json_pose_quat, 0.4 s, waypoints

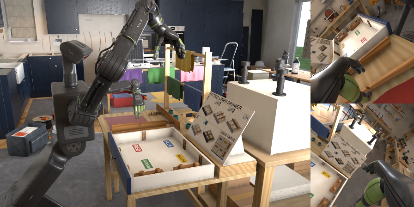R 402 -279 586, 0 0 -100, 100 0 0, 96, tips 15 -12 123, 21 106 124, 4 106 125, -13 107 122, -28 104 102. L 466 362 113, 1 0 -100, 12 99 0, 55, tips 15 -11 124, 24 -79 125, 6 -83 125, -10 -40 66, -21 -39 60. Base. Camera -84 -1336 717, 36 89 -28, 93 -37 0
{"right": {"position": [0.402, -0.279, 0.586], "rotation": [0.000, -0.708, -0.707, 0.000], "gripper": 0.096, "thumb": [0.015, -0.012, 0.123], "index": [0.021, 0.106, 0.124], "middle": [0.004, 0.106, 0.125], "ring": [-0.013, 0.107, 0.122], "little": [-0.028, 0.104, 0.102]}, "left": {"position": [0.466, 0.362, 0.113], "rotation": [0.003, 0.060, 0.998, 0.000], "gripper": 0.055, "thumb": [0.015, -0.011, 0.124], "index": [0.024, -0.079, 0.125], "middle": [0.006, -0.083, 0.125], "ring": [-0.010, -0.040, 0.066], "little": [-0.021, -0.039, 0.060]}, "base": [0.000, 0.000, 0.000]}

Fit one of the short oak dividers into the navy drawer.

{"left": {"position": [0.466, 0.363, 0.072], "gripper": 0.039, "thumb": [0.015, -0.019, 0.124], "index": [0.024, -0.072, 0.125], "middle": [0.006, -0.072, 0.125], "ring": [-0.010, -0.041, 0.066], "little": [-0.022, -0.040, 0.059]}}
